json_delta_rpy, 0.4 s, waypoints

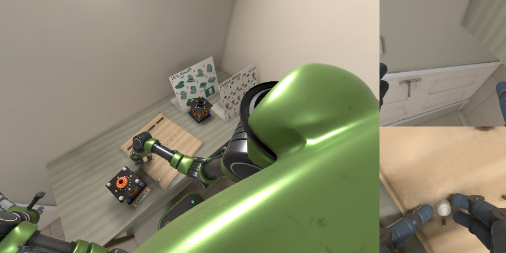R 499 -16 28, -1 -9 -100, -8 -99 9, 22, tips 0 -20 145, 12 19 147, -12 19 146. L 524 427 301, 80 37 -47, -43 -20 -88, 126, tips 0 75 145, 12 -74 147, -12 -74 147. Base. Head -40 57. Camera 87 -43 901, 42 -34 -84, -64 -77 0

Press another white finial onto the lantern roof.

{"right": {"position": {"x": -0.1, "y": 0.0, "z": -1.4}, "grip": 0.10, "thumb": {"thumb_x": 0.0, "thumb_y": 4.5, "thumb_z": 0.0}, "index": {"index_x": 0.0, "index_y": -6.4, "index_z": 0.0}, "middle": {"middle_x": 0.0, "middle_y": -4.0, "middle_z": 0.0}}, "left": {"position": {"x": 0.0, "y": 0.0, "z": -0.1}, "rotation": {"roll": 0.1, "pitch": 0.4, "yaw": 0.0}}, "base": {"forward": 0.3, "left": 0.1, "turn_left": 0.0}, "head": {"pan": 0.1, "tilt": -0.1}}
